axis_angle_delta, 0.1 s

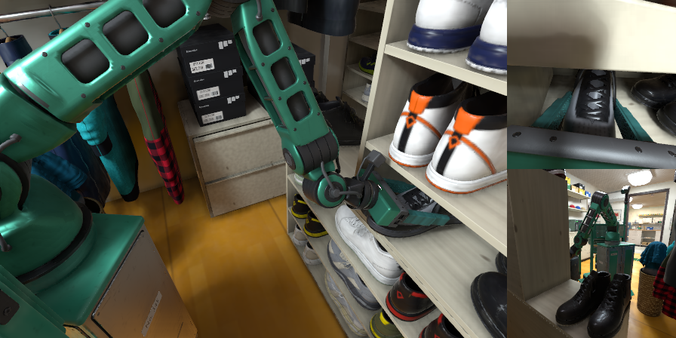R 516 -795 677, 26 -89 -39, -96 -28 0, 84. Camera 30 -506 1166, 76 17 -62, 15 -99 -9

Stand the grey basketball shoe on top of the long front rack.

position: -2.0 3.7 0.1; rotation: -0.01 0.01 -1.00 4.0; gripper: 7.5
